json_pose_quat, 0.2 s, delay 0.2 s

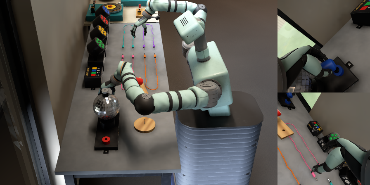R 404 -460 217, 0 0 -100, 96 26 0, 56, tips 13 5 105, 20 74 105, 5 74 105. L 583 42 108, -1 -5 -100, -100 1 0, 28, tips 12 -17 104, 20 -56 105, 5 -59 105. Base. Camera 433 1496 1149, -1 -82 -57, -100 2 -1
{"right": {"position": [0.404, -0.460, 0.217], "rotation": [0.002, -0.607, -0.795, -0.001], "gripper": 0.056, "thumb": [0.013, 0.005, 0.105], "index": [0.020, 0.074, 0.105], "middle": [0.005, 0.074, 0.105]}, "left": {"position": [0.583, 0.042, 0.108], "rotation": [0.021, 0.702, -0.712, 0.017], "gripper": 0.028, "thumb": [0.012, -0.017, 0.104], "index": [0.020, -0.056, 0.105], "middle": [0.005, -0.059, 0.105]}, "base": [0.000, 0.000, 0.000]}

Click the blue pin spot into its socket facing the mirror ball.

{"right": {"gripper": 0.057, "thumb": [0.012, 0.004, 0.104], "index": [0.020, 0.074, 0.106]}, "left": {"position": [0.582, 0.041, 0.098], "rotation": [0.021, 0.702, -0.711, 0.018], "gripper": 0.014, "thumb": [0.015, -0.045, 0.095], "index": [0.018, -0.043, 0.101], "middle": [0.005, -0.045, 0.099]}}
